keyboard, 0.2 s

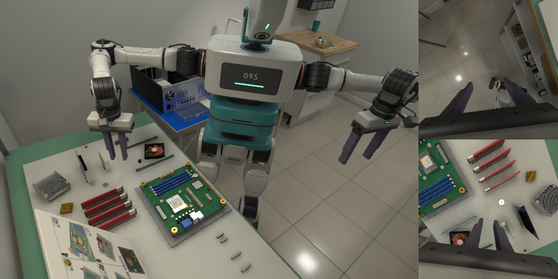R -274 604 634, 0 100 -1, -100 0 0, 30. L 506 505 579, 0 100 0, -95 0 -31, 90. Base. Camera 703, 4 63 78, 100 -7 0

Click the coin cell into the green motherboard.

R> a19 f12 s29 e5 x1
